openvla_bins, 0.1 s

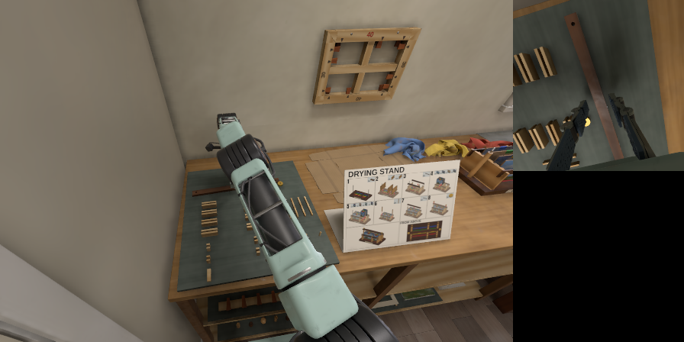R -105 36 972, -1 74 67, -16 -66 73, 46. Base. Camera 746, 0 -75 -67

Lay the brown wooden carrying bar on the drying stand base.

128 128 128 128 128 128 85 128 128 128
